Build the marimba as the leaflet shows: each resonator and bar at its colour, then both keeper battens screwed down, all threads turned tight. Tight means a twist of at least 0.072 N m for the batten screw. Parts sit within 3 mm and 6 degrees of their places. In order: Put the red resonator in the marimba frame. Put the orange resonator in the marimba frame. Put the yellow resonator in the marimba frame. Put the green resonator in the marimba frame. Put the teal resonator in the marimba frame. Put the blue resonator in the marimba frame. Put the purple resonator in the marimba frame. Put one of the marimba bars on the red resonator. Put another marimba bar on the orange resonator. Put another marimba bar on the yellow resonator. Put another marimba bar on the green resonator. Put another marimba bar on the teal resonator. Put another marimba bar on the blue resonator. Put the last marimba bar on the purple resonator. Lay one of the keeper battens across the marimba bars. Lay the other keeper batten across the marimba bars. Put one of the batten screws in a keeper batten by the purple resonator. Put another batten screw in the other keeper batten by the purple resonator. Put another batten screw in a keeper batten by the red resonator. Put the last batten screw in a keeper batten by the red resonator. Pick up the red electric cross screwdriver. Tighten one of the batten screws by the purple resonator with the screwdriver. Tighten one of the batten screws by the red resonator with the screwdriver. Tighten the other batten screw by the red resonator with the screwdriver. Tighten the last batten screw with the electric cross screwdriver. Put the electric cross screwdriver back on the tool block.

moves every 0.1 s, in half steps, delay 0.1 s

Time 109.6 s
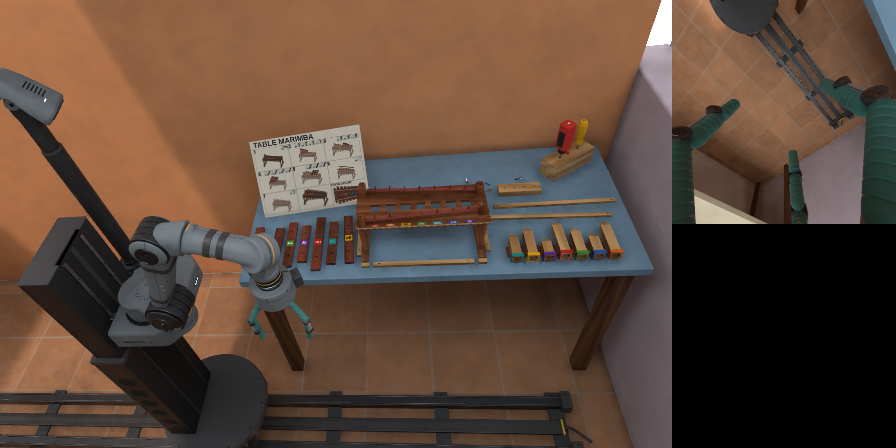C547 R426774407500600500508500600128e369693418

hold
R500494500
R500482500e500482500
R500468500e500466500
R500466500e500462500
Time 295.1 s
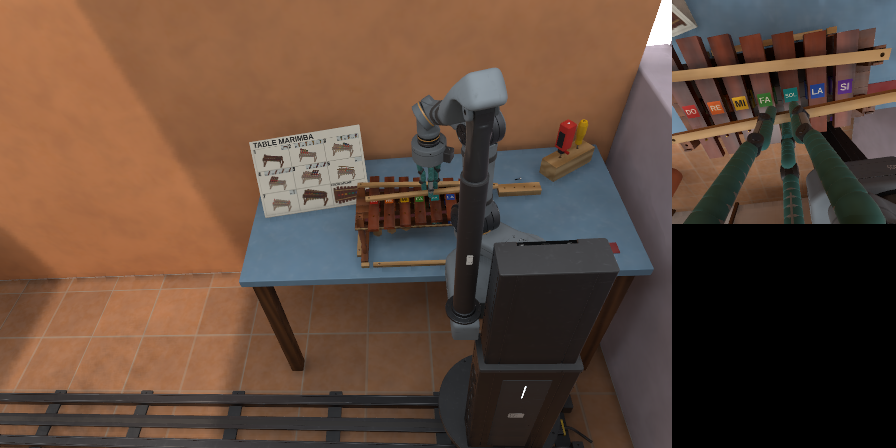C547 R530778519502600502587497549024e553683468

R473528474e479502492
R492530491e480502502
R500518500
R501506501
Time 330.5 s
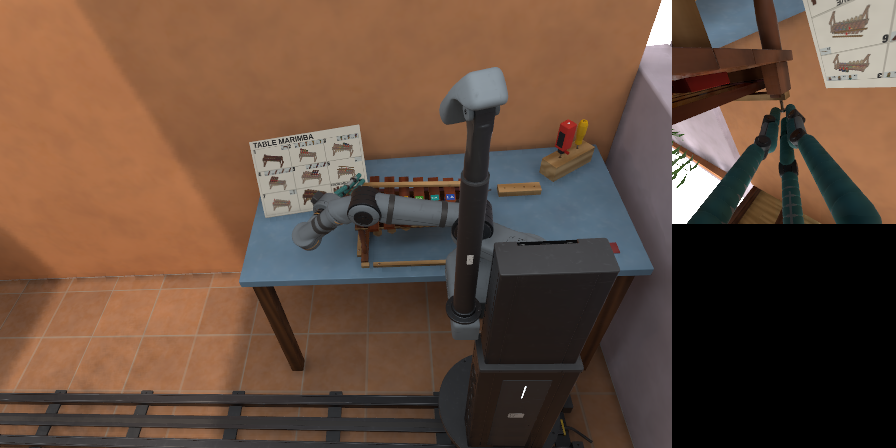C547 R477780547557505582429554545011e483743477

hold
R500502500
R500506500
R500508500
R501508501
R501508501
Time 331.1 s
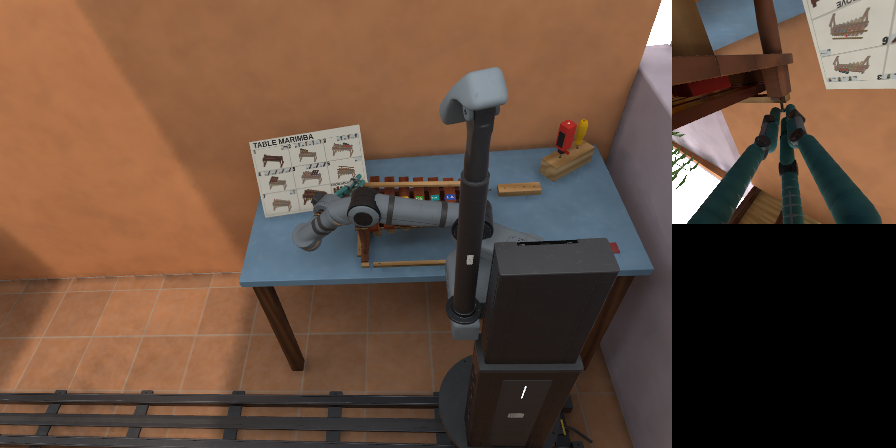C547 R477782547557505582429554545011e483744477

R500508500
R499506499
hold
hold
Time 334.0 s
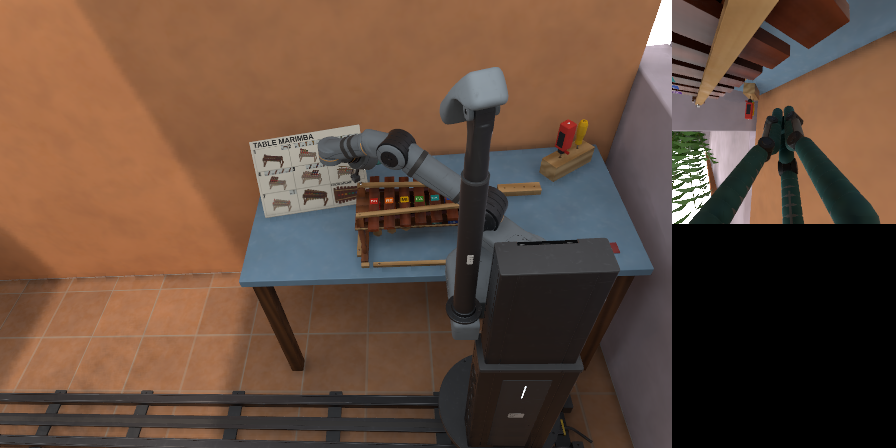C547 R520779570572558537431560540005e512719510

R616544551474512508500
R616550545476510506500
R616554536476510506500
R617560525477508505500
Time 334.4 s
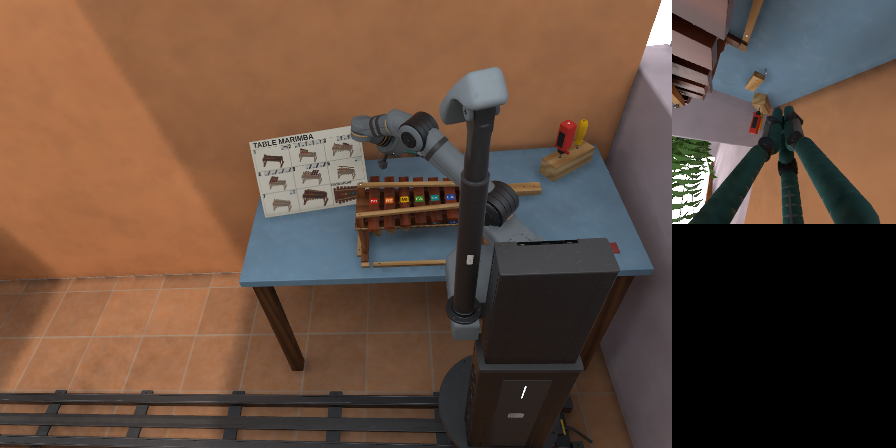C547 R546790579572567518431564535005e529719524

R617562517477504502500
R617566505477500499500
R615568497477500499500
R612570491477498499500
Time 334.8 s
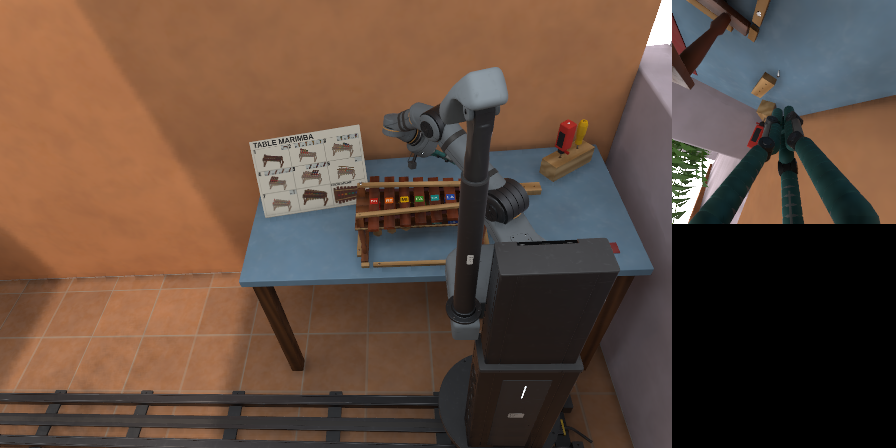C547 R571805580572569505432569525005e544722533

R609572485477494499500e568524532
R604572479479494501500
R594570478479494501500
R570564481484494501500
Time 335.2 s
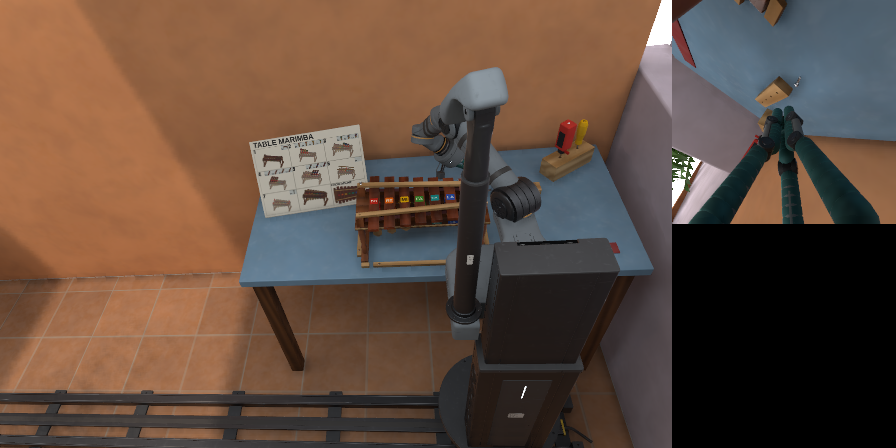C547 R594820575572569496431572510005e557728540

R546556485490496501500
R522544491
R507534496499500501500
R500520500
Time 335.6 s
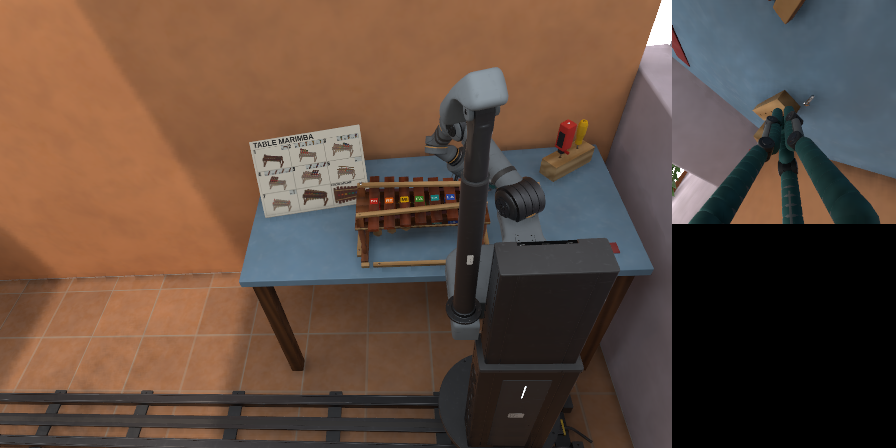C547 R600831573572569494431572505005e560734543

hold
hold
hold
hold
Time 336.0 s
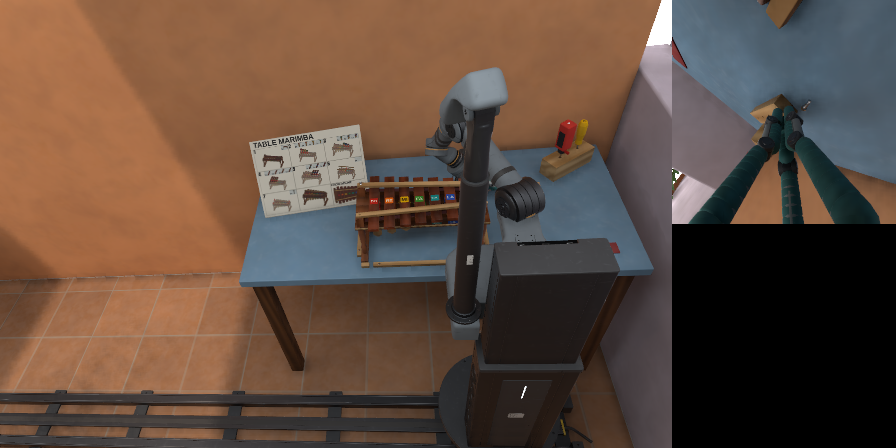C547 R600832573572570494431572505005e560734543

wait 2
R499508501
R497518503
R496518507
R497510511500498500500
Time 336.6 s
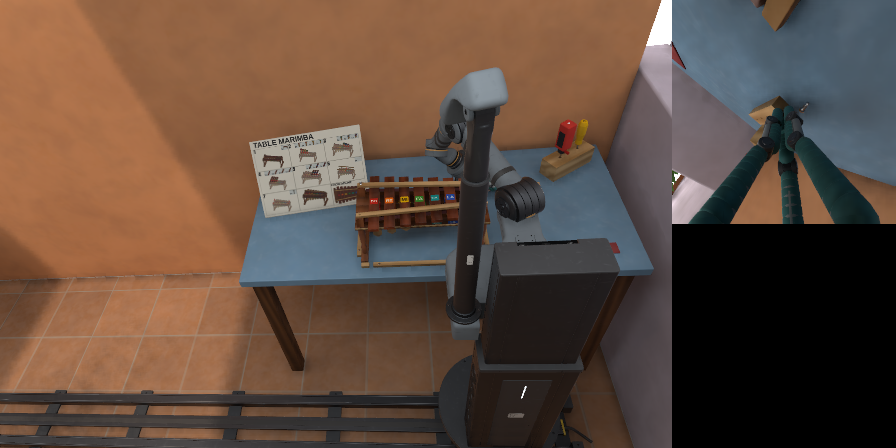C547 R600834573572570494431572505005e560737544

R498504515
R501500518
R498500518
R497500514
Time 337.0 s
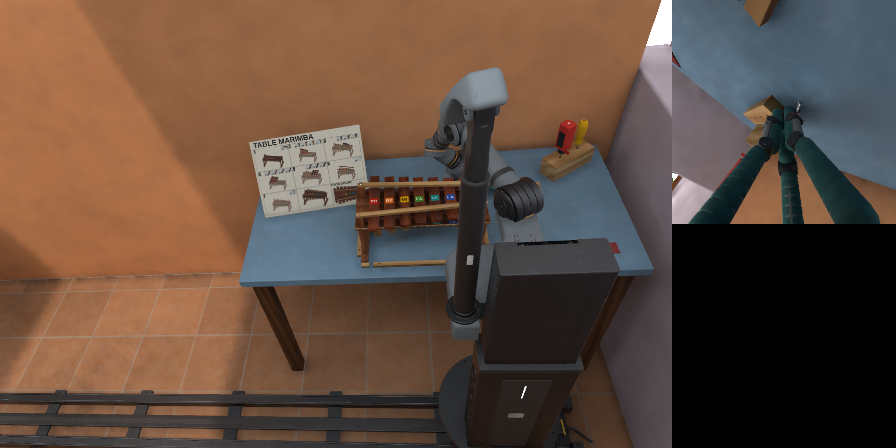C547 R600835577572570494431572505005e560739545

R498494507
R503488500
R504482499
R501480499
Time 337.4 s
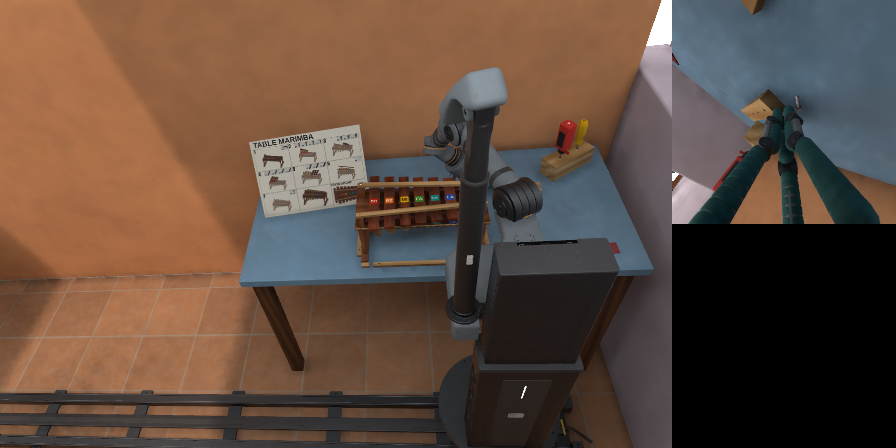C547 R600833578572570494431572505005e560738544

hold
R500496500
hold
hold
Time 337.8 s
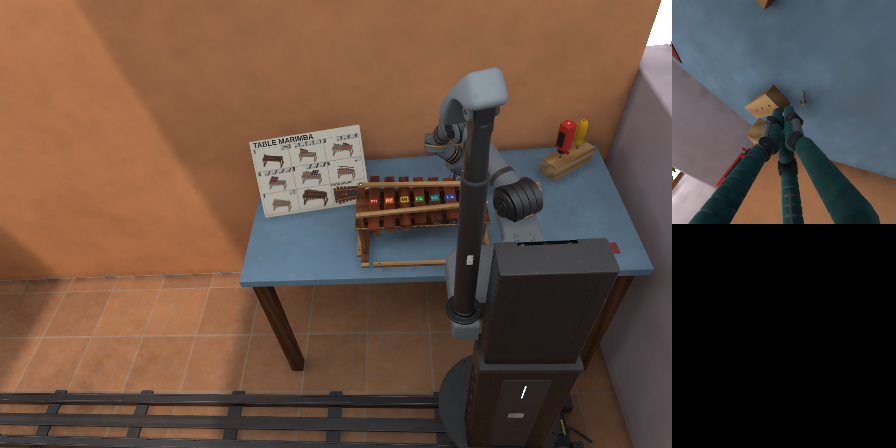C547 R600831578572570494430572505005e560736544

hold
R497500503503502509514
R496498504504502519500
R496494504506502530500
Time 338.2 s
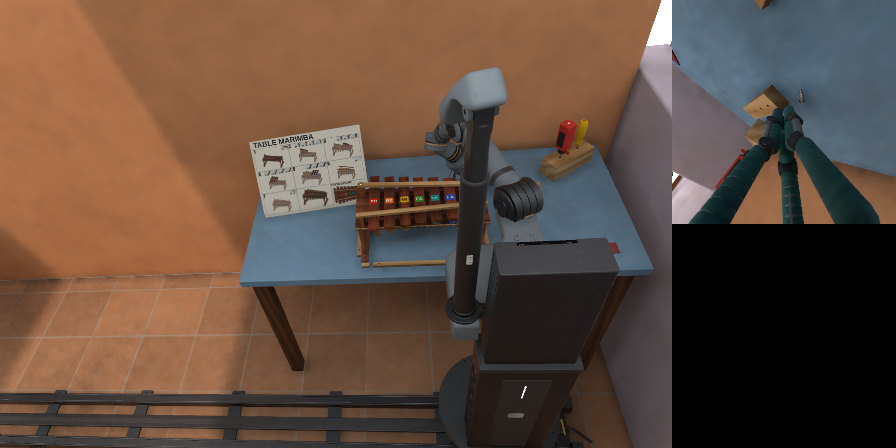C547 R599831578567574495426567506009e563733543

R494494505510502540500
R494494505514502547500
R493492504514504550500
R493492504517504550500
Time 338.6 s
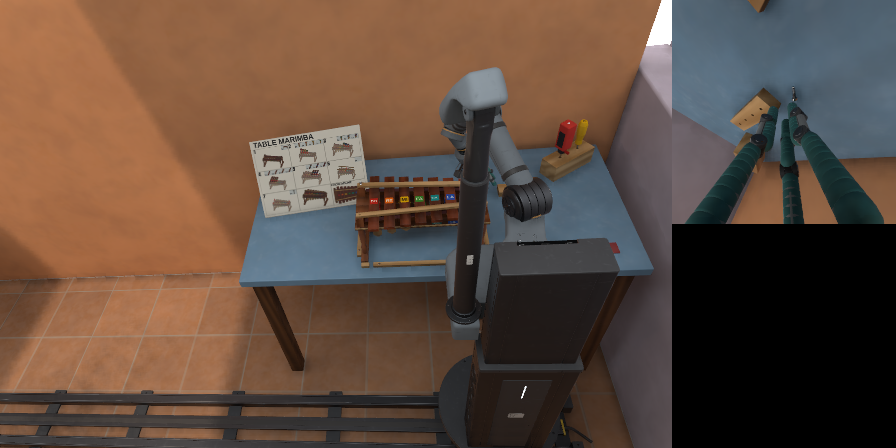C547 R598829579541591503409540513019e577719538

R494494505518502546500
R497504503516502537500
R499516501512502527500
R499524501507500516500
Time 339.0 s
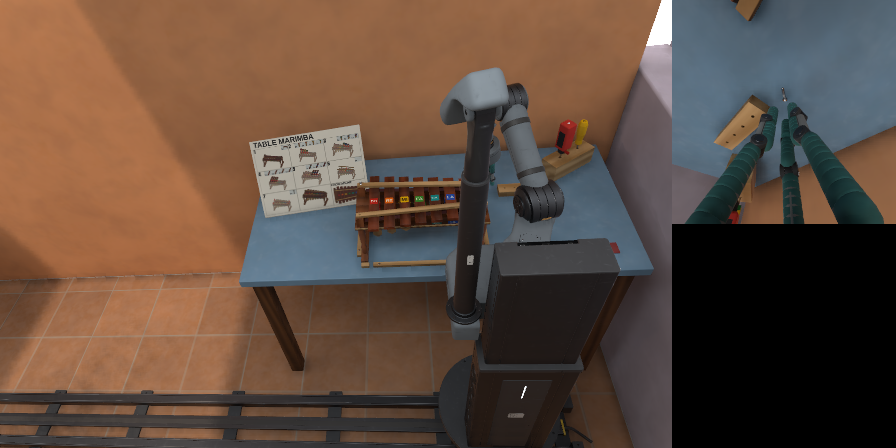C547 R597830580516598515403513518019e590712533

R499526499
R499516499
hold
hold
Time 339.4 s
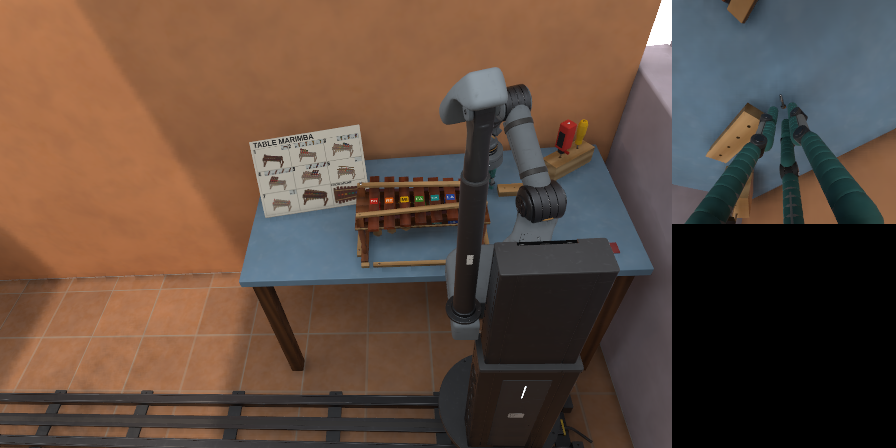C547 R597833580513598516402511518019e591714534

R500500500
hold
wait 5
R501508501
R503516503501502501500
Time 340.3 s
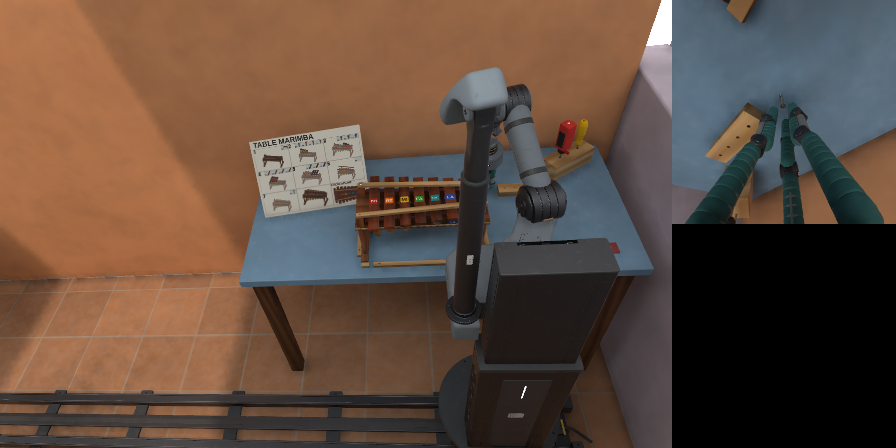C547 R597834580513598516402511518019e591714534

R504518504
R503514503500502500500
hold
R500504500
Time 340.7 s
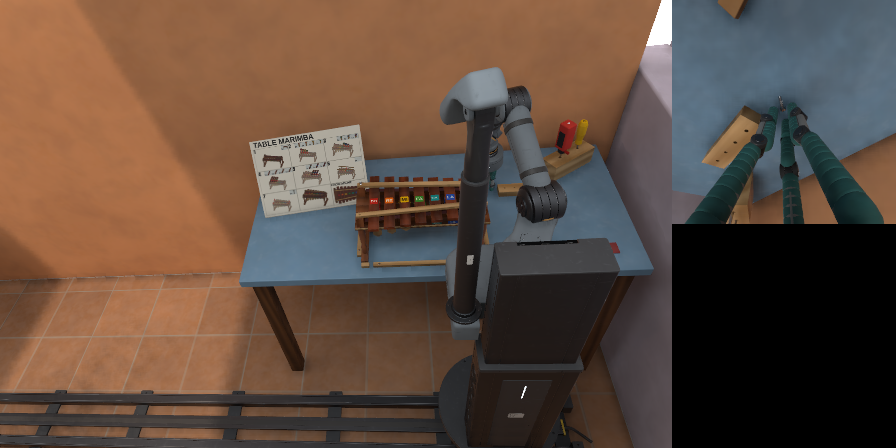C547 R597837581513598516402510519018e592716536

hold
hold
R500504500500500500491
hold
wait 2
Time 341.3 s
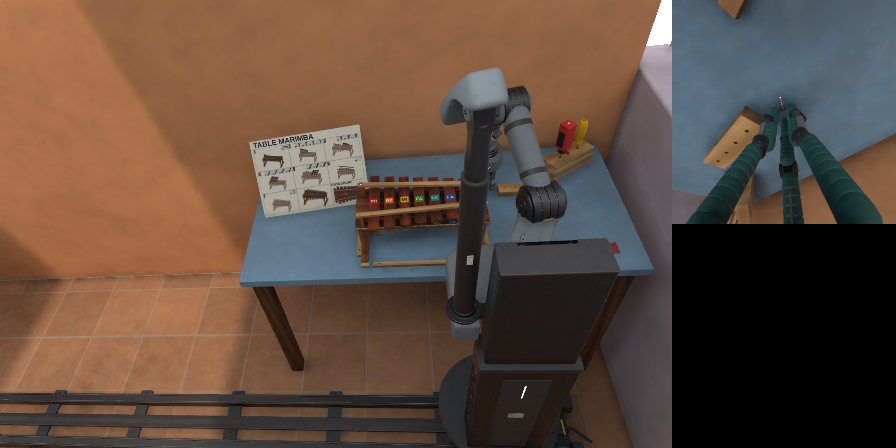C547 R597837581513598515402510519012e592716536

R499502501500498500496
hold
R500502500
hold
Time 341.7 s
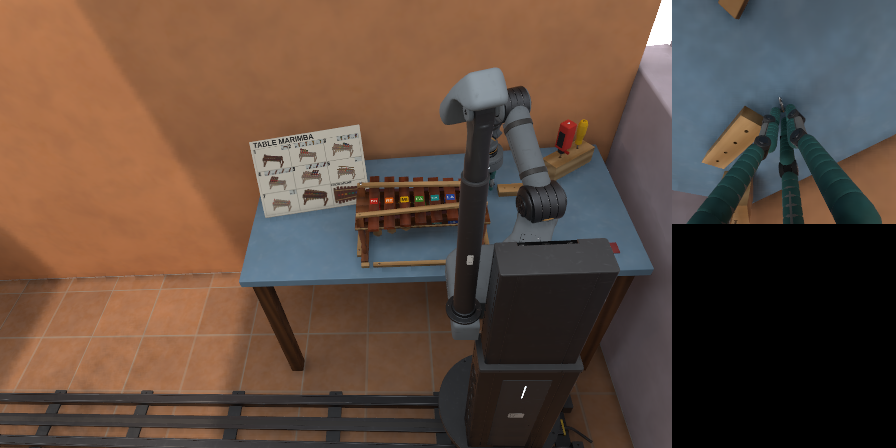C547 R597837581513598516402510518011e591716536

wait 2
R500492500
R497472500
R477448499502502496500
R445432497503502492500
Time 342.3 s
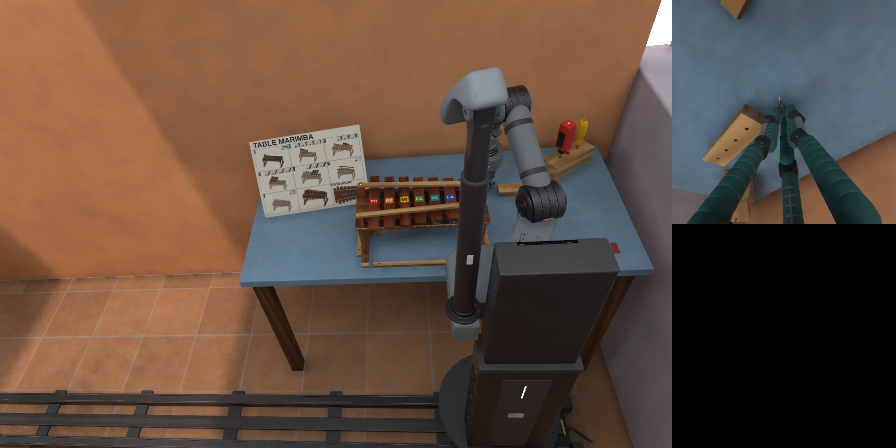C547 R597833581513598516402510519011e590712533

R415422494505502487500
R400416490508502485500
R396414485513500482500
R393416479516498482500
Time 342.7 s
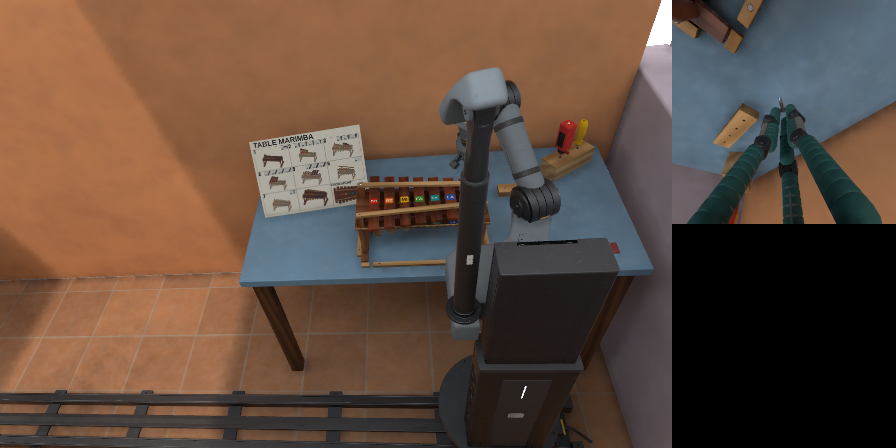C547 R579816580522595521404518521011e574703523

R393418474520498481500
R391422468523494481500
R389426464526490478500
R391428457530488477500
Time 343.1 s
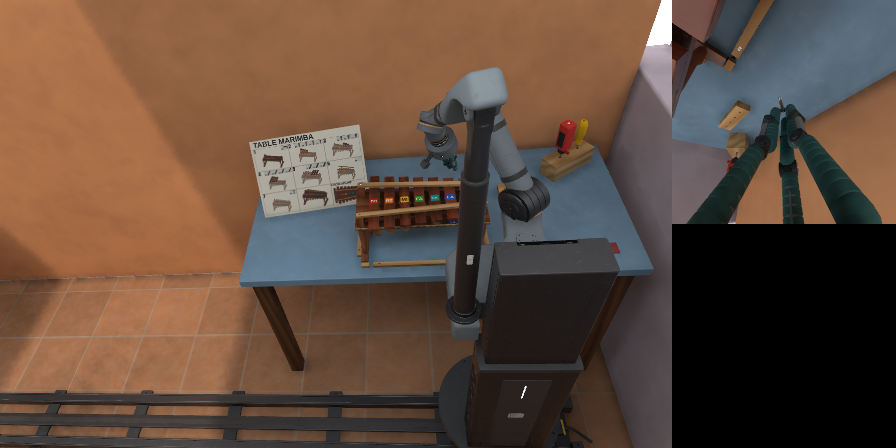C547 R556798574533587536406528521011e558697511

R390430450536484477500
R392432443540482479500
R395436434542480483500
R395444429542478486500
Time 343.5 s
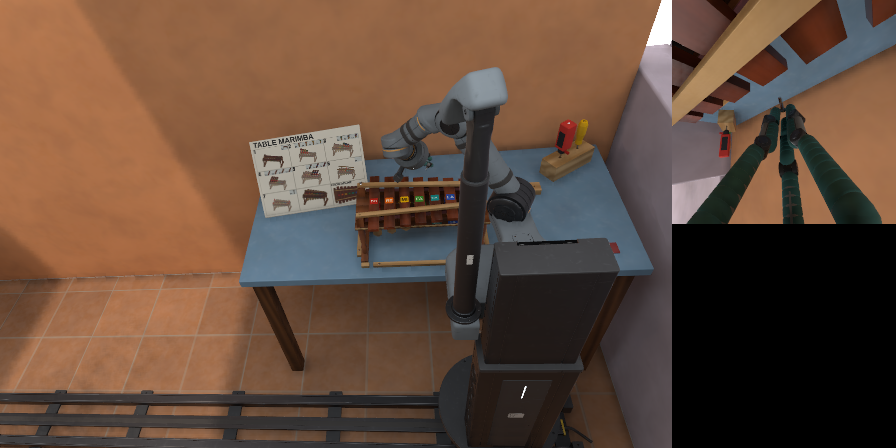C547 R532783564540569561409537518011e541695496

R397452421542474486500
R397462413541472489500
R398472406541470491500
R400480402540468493500
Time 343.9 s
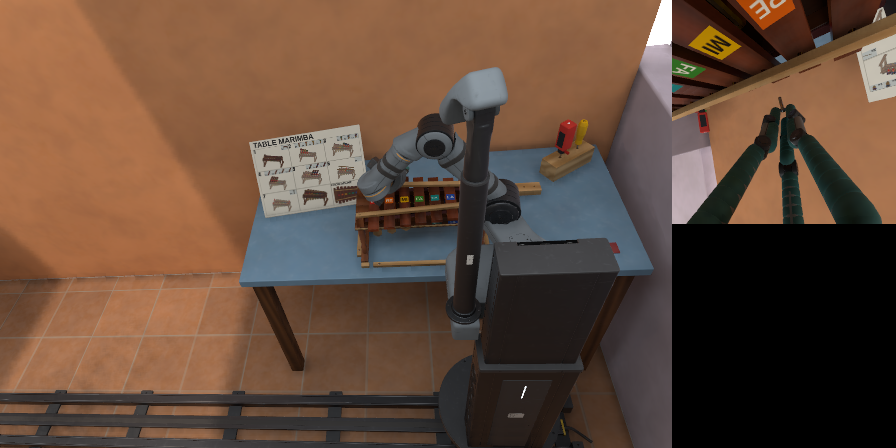C547 R510774547531544585409541512011e525699478

R404488401540464493500
R409496402541460491500
R418502407541460491500
R427506413537460493500
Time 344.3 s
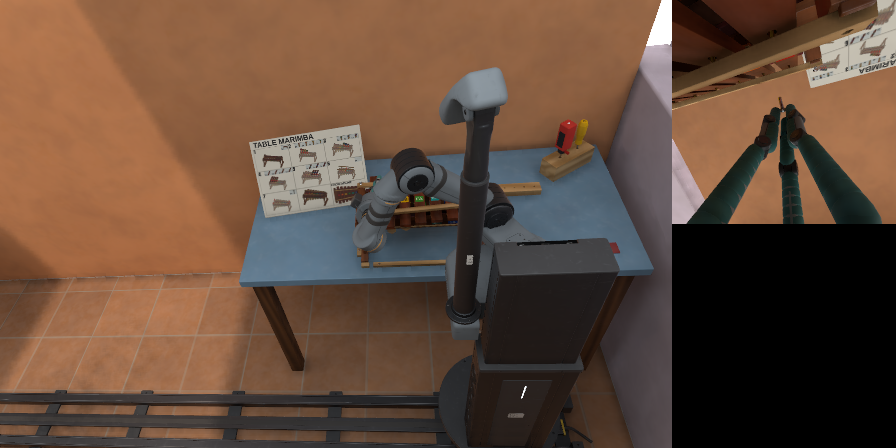C547 R489772527507515599411545500011e509711457

R439510426531464495500
R457516442524472497500
R473526462517482498500
R488532484507492499500
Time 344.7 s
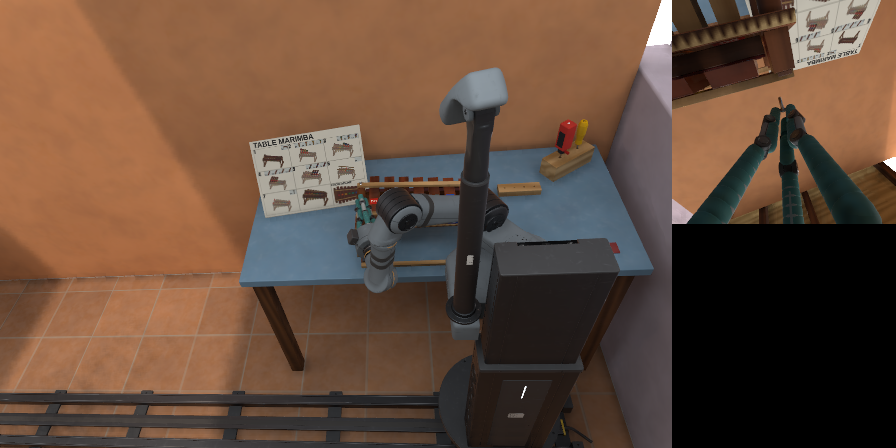C547 R477775512484493598414550489011e502724444

R496526498
R500512503
hold
hold
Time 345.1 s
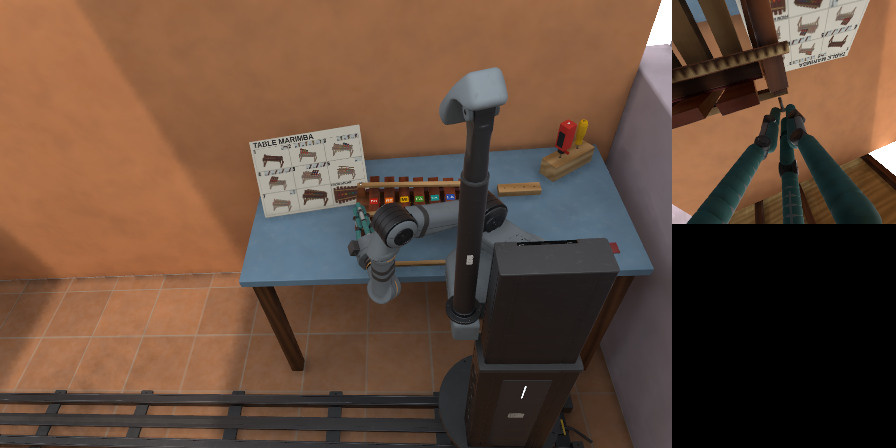C547 R476779511482491598414550489011e501728443

hold
hold
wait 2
R500504497501500501500
R500508497504498504500
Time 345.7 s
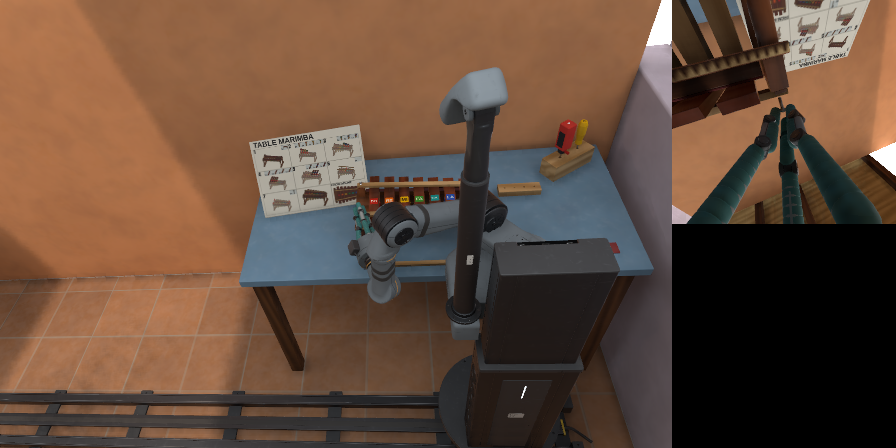C547 R476779511482491598414550489011e501728443

R499508499
R500506500
R500504500
hold
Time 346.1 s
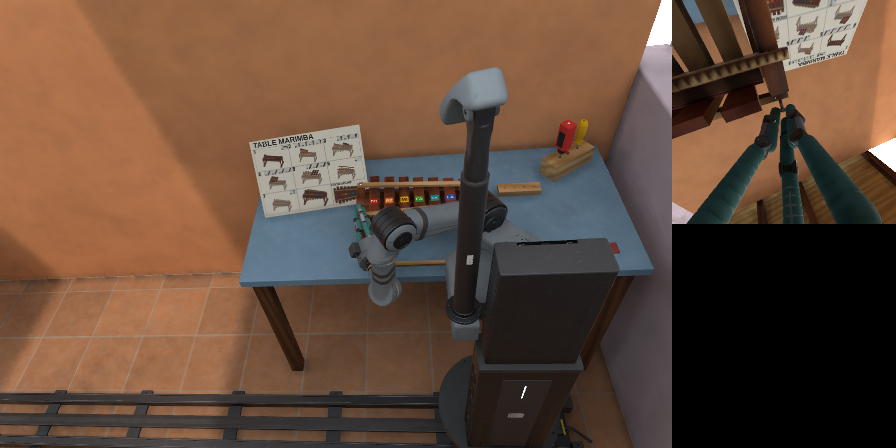C547 R476780511481489598413549489011e500730442

R500502500
hold
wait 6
R500502500
R499506499
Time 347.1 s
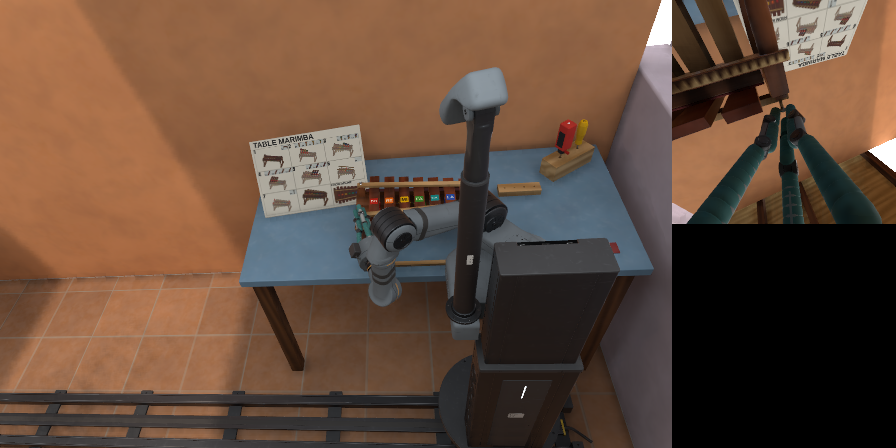C547 R476781511481490598413549489011e500731442

R499508499
R499508501
R499508501
R500508500
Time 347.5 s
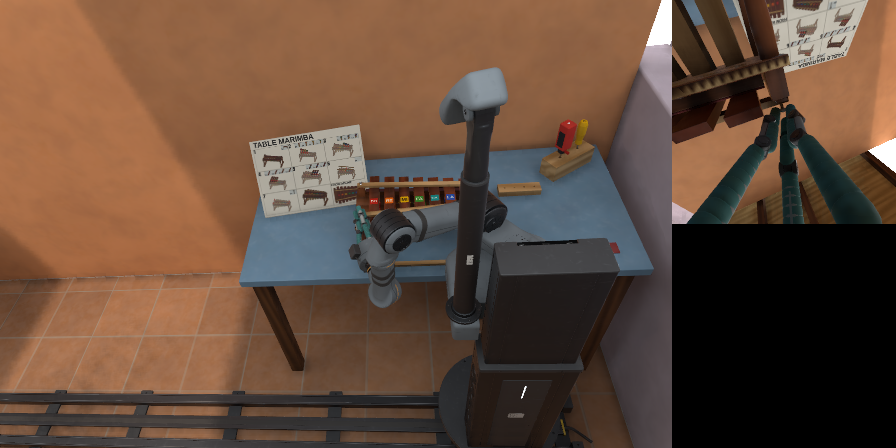C547 R476782511481489598413549489011e499733442

hold
hold
hold
R500500500500500500510
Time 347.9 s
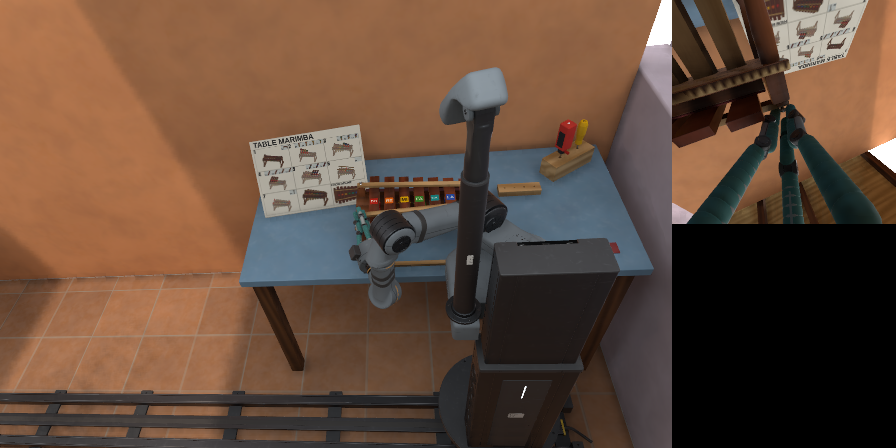C547 R476783511481490598413549489011e499733442

R500500500500500500507
hold
hold
R501500499
R503494492
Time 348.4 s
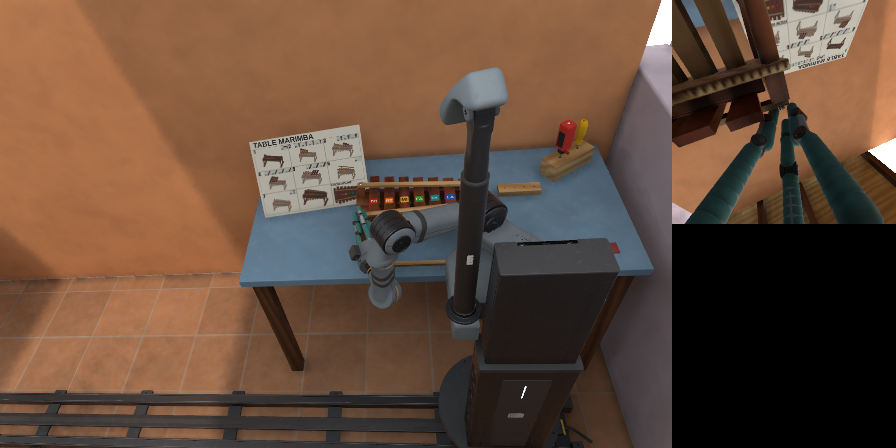C547 R476783511481490598413549489018e499733442

R505488482
R507478475
R504474475
R502482485
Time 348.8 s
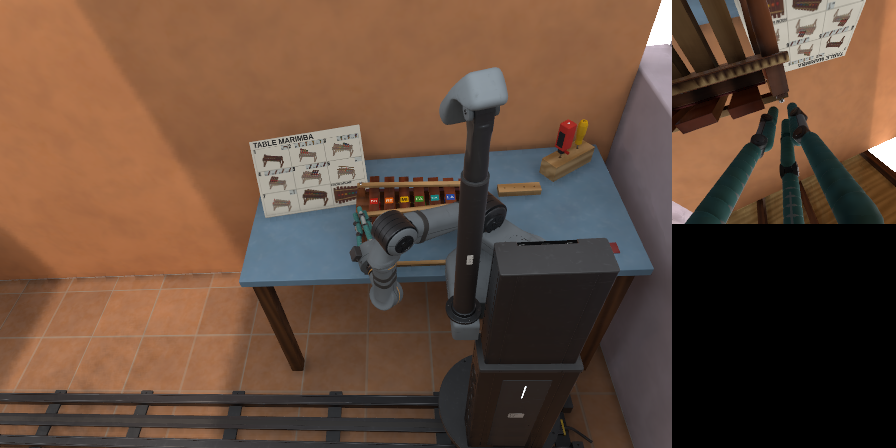C547 R477780507481490598413549488018e501729439

hold
hold
hold
R508494509499506493540
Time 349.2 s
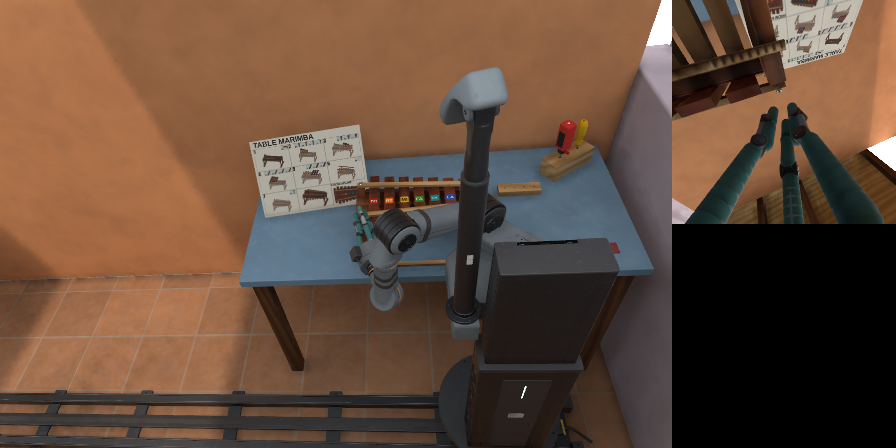C547 R477778505481490598413549489018e501728438

R519486518499510484540
R537478531497516473540
R554472543494522462540
R570468558489528450540
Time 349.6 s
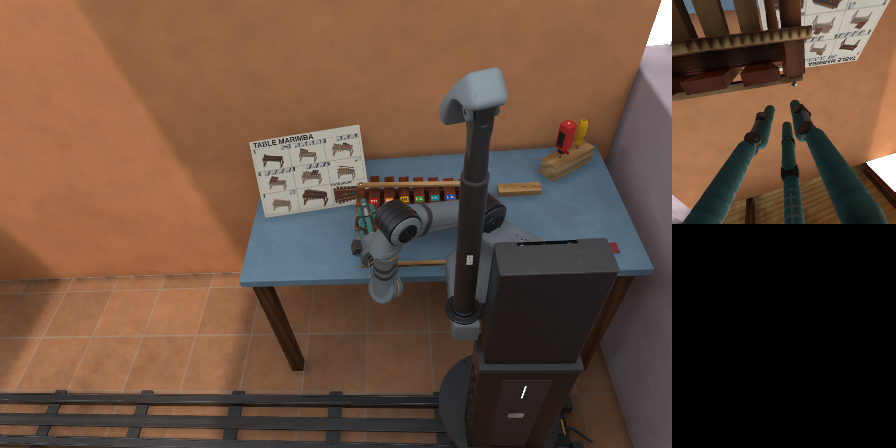C547 R484774511491496600424565496038e504720443

R583470565485530443540
R591476568482530437533
R594482568478528436500
R595490567475526435500
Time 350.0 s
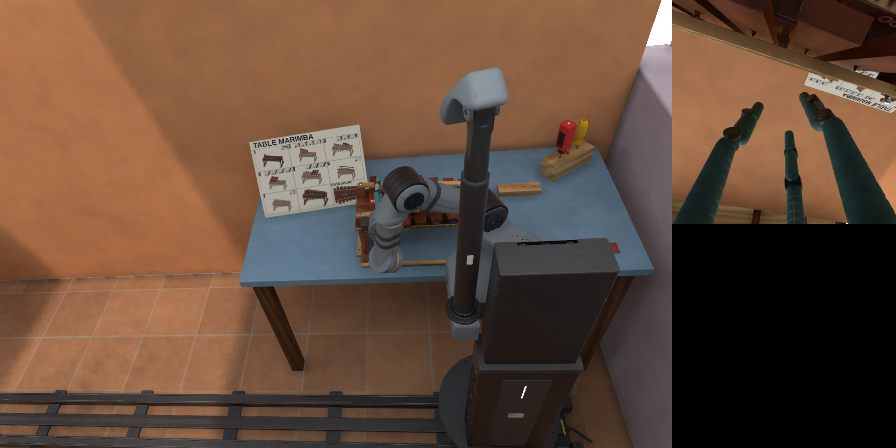C547 R504769525514510599460591497074e511706457

R598498567474522434500
R601502567470518432500
R600506566467516435500
R604508564463516436500e550482574
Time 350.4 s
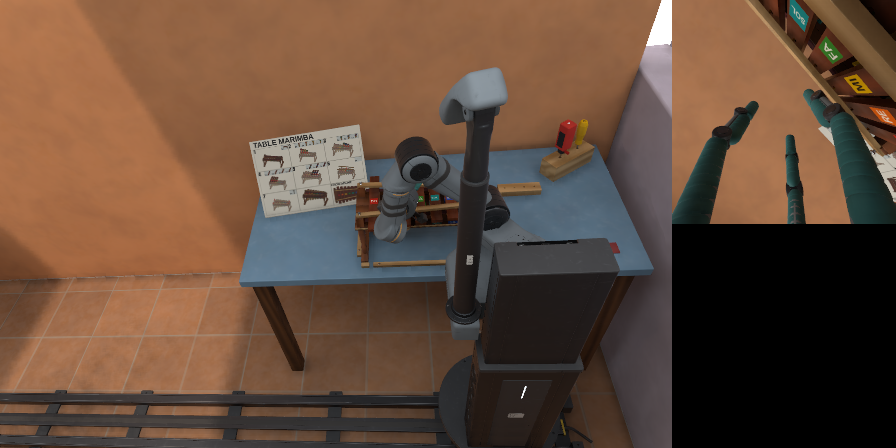C547 R526769539535521591505597476080e520698472

R608510563460514436500e560490576
R613514562457510439500e560492573
R617516561455508440500e558496571
R618516556452504443500
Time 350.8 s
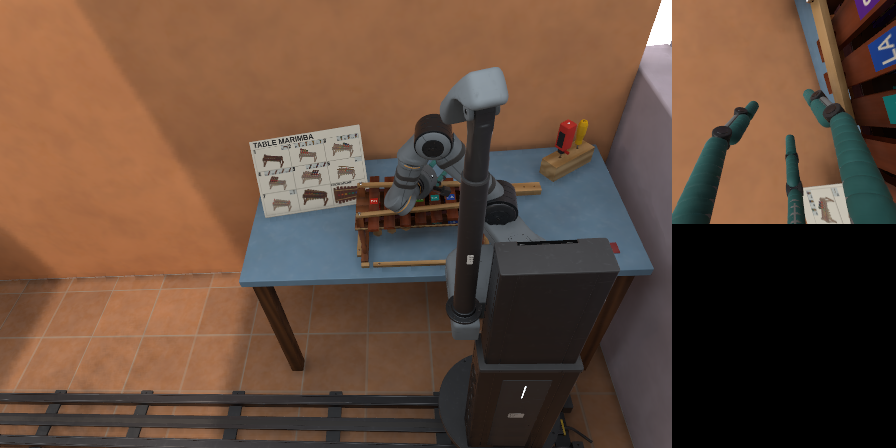C547 R551772552554529579542572445080e533696488

R618518554449502446500
R620518549449502449500e562502563
R621520548449500452500
R623522547448496456500
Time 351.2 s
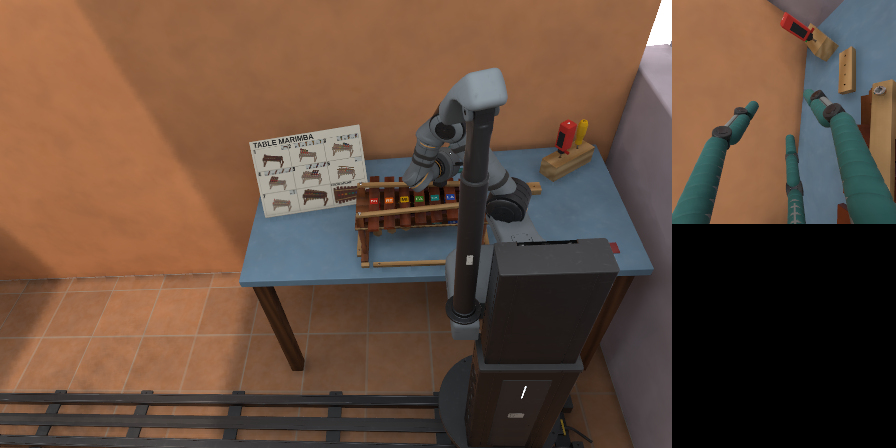C547 R577776563567535565560526424080e547696501

R625522542446494457500
R623524538446492457500
R623524538448490459500
R623524538449488460500
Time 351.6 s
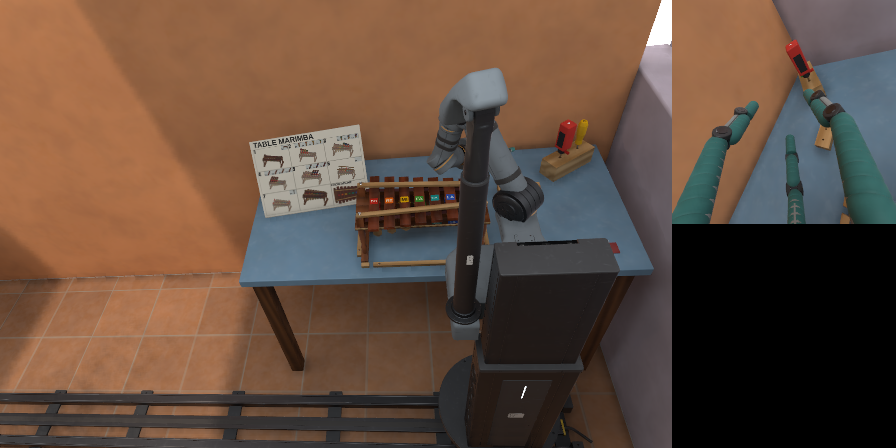C547 R605781571576537553564475427080e561698514

R623526538450488462500
R620526535452486463500
R616526534454484466500
R602524528460484472500
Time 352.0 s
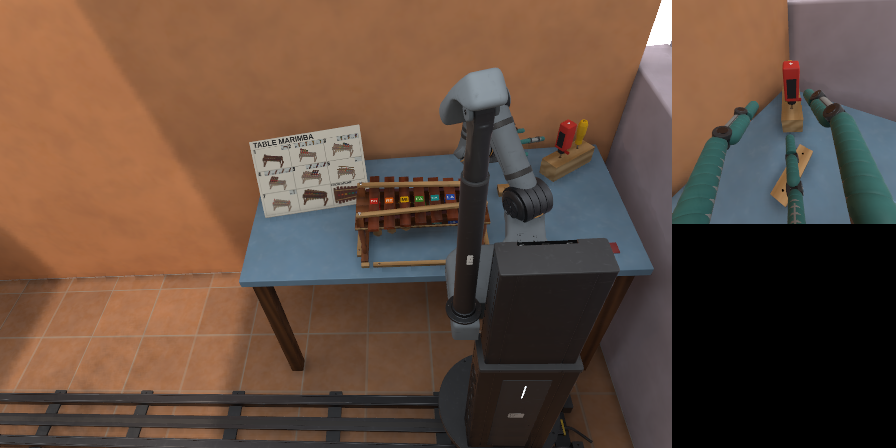C547 R632787577581535546557435450080e577704526

R591522521467486476500
R574518521475490482500
R559518522485494490500
R540516520495496494500
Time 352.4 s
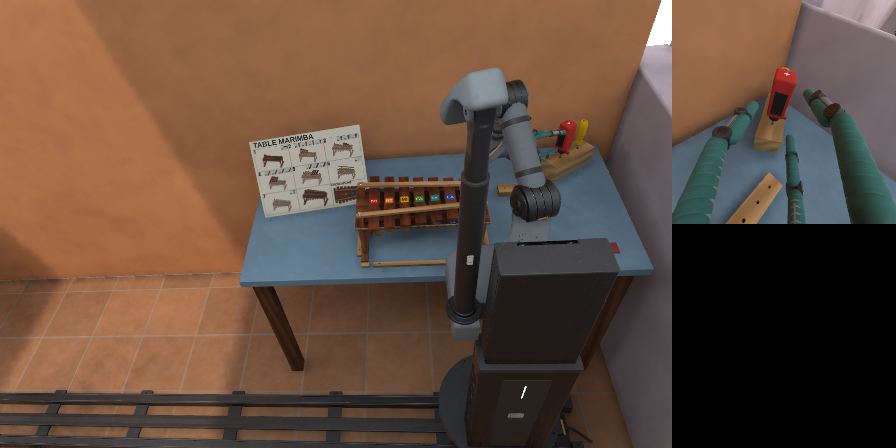C547 R649791581583534544550419469080e590709532

R526512516
R512504510
hold
R499500501
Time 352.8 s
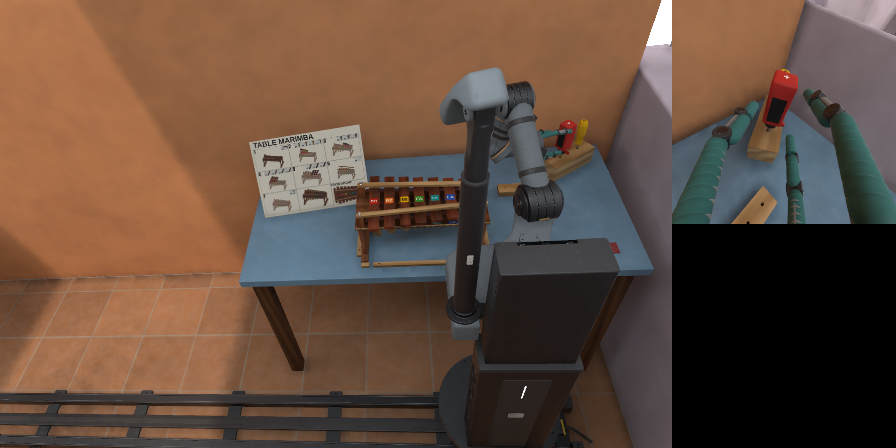C547 R653792583583533545549419469080e593711533

hold
hold
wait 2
R514506509
R532514519
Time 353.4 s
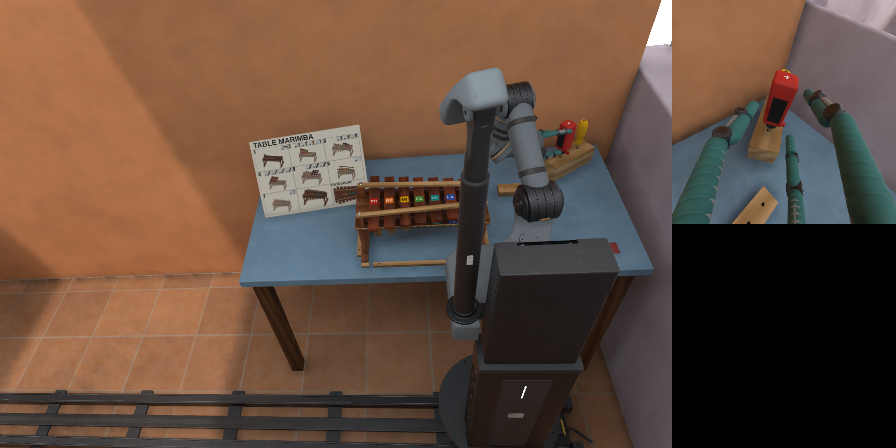C547 R654793584583533545549419470080e594712534

R544520527499500501500
R546520528
R539516524
R529512519
